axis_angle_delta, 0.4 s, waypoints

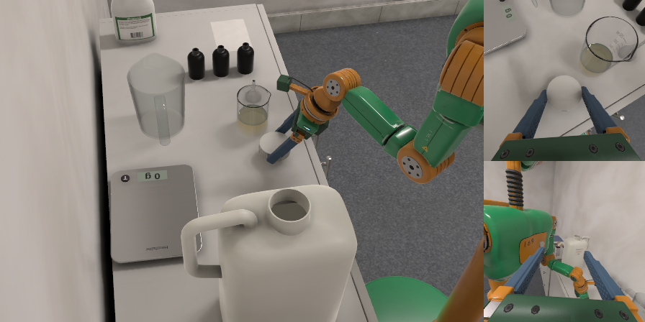R 274 -89 427, -36 93 -7, 93 36 5, 80. L 396 127 36, 46 15 -88, 34 -94 2, 65. Camera -7 876 965, 36 -55 -76, -83 -56 2

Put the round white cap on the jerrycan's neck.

right position: 0.0 0.0 0.0; rotation: -0.75 -0.65 -0.14 0.1
left position: -0.4 11.3 10.9; rotation: 0.25 0.01 0.97 23.1; gripper: 5.5
